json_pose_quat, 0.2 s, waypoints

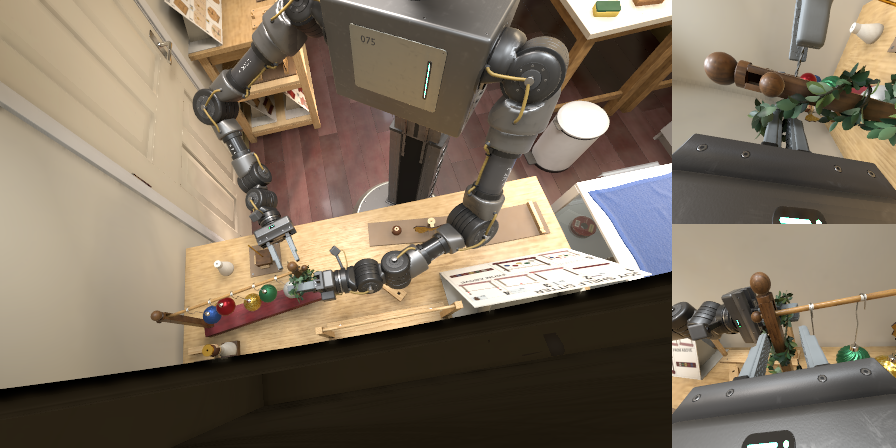R 583 -91 256, 55 83 -9, 83 -55 0, 42. L 642 -32 256, 64 -77 0, 0 0 -100, 7. Base. Camera 655 253 1104, -25 -30 -92, -51 85 -14
{"right": {"position": [0.583, -0.091, 0.256], "rotation": [0.319, -0.651, -0.349, -0.594], "gripper": 0.042}, "left": {"position": [0.642, -0.032, 0.256], "rotation": [0.240, -0.243, 0.665, -0.664], "gripper": 0.007}, "base": [0.000, 0.000, 0.000]}

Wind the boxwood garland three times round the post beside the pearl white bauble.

{"right": {"position": [0.588, -0.083, 0.255], "gripper": 0.038}, "left": {"position": [0.642, -0.033, 0.256], "gripper": 0.006}}
